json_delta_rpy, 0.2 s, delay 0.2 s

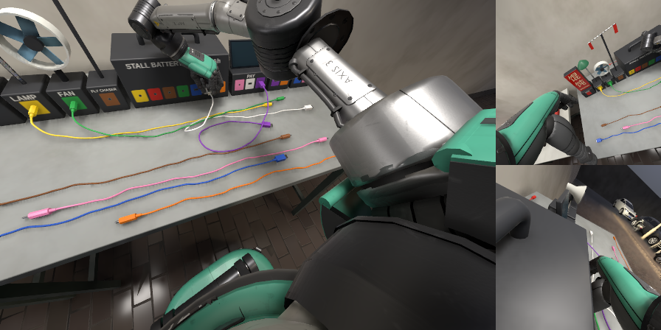R 637 -257 59, 7 -11 -99, -47 -88 6, 18, tips 15 31 124, 24 64 126, 6 64 125, -10 40 64, -21 39 58. L 411 259 439, 0 0 -100, -100 0 0, 96, tips 15 12 123, 21 -106 124, 4 -106 125, -13 -107 122, -28 -104 102. Base. Head -34 46. Camera 154 -46 388, 41 -39 -82, -55 -82 12

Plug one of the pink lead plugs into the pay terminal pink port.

{"right": {"position": {"x": -26.6, "y": 37.6, "z": 12.3}, "rotation": {"roll": 0.2, "pitch": 0.2, "yaw": 7.9}, "grip": 0.20}}
